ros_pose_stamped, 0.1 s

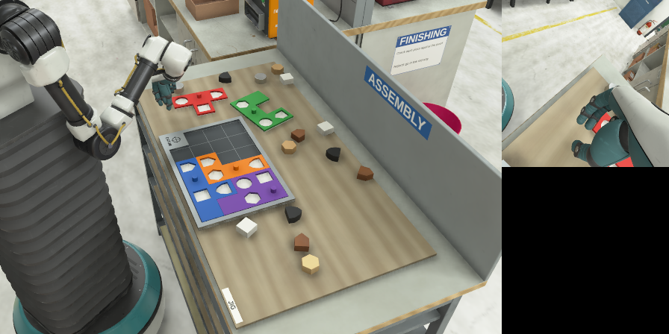R 382 -163 82, -1 -7 -100, 29 96 -7, 22, tips 15 28 124, 23 65 125, 6 66 125, -10 40 66, -21 40 59. Base. Camera -493 -1172 1021, 58 44 -68, 61 -79 0
pose: {position: {x: 0.3825, y: -0.1634, z: 0.0820}, orientation: {x: -0.145, y: -0.989, z: 0.036, w: 0.001}}
gripper: {position: 0.0222}
thumb: {thumb_x: 0.0151, thumb_y: 0.0282, thumb_z: 0.1243}
index: {index_x: 0.0234, index_y: 0.0652, index_z: 0.1251}
middle: {middle_x: 0.0061, middle_y: 0.0655, middle_z: 0.1254}
ring: {ring_x: -0.0098, ring_y: 0.0401, ring_z: 0.0659}
little: {little_x: -0.0211, little_y: 0.0396, little_z: 0.0592}
base: {forward: 0.0000, left: 0.0000, turn_left: 0.000}

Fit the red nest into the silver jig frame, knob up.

pose: {position: {x: 0.4175, y: -0.1623, z: 0.0829}, orientation: {x: -0.101, y: -0.995, z: 0.026, w: 0.003}}
gripper: {position: 0.0220}
thumb: {thumb_x: 0.0152, thumb_y: 0.0279, thumb_z: 0.1243}
index: {index_x: 0.0233, index_y: 0.0646, index_z: 0.1252}
middle: {middle_x: 0.0068, middle_y: 0.0653, middle_z: 0.1256}
ring: {ring_x: -0.0099, ring_y: 0.0400, ring_z: 0.0658}
little: {little_x: -0.0209, little_y: 0.0396, little_z: 0.0593}
base: {forward: -0.0001, left: -0.0001, turn_left: 0.000}
